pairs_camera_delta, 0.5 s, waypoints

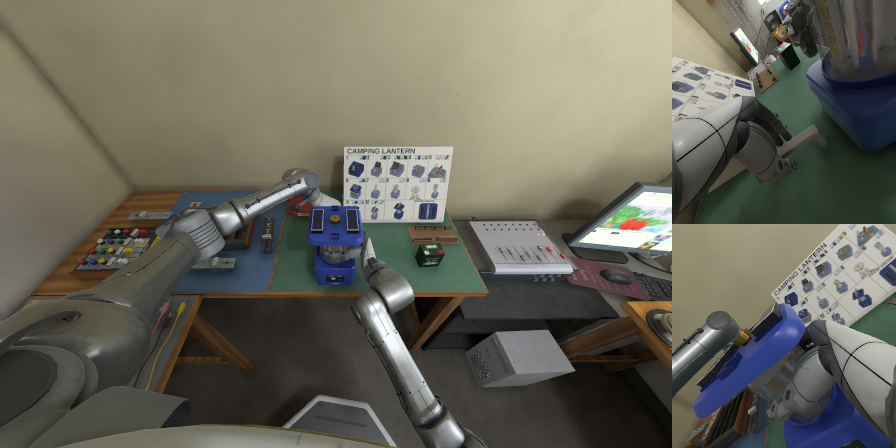R -4 46 670, -89 -16 43, 42 -65 63, 88, tips 10 0 134, 25 104 136, 7 104 135, -11 104 131. L -15 12 859, 3 70 72, -100 1 3, 30, tips 15 -27 134, 25 -73 135, 6 -73 135, -11 -44 66. Base. Head 8 46. Camera 679, 0 -69 -72

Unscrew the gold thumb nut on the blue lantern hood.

R: position x=+0 y=+0 z=+0 rotation rx=+0.1 ry=-0.1 rz=+0.0 grip=-16 thumb thumb_x=-4 thumb_y=+24 thumb_z=+0 index index_x=-1 index_y=-9 index_z=+1 middle middle_x=+1 middle_y=-9 middle_z=+0 ring ring_x=+0 ring_y=-5 ring_z=+1 | L: position x=-43 y=-87 z=-64 rotation rx=+0.2 ry=+14.5 rz=+15.7 grip=+1 thumb thumb_x=+0 thumb_y=-1 thumb_z=+1 index index_x=+0 index_y=-1 index_z=+0 middle middle_x=+0 middle_y=-1 middle_z=+0 ring ring_x=+0 ring_y=+0 ring_z=+5 | base forward=+0 left=+0 turn_left=+0.0
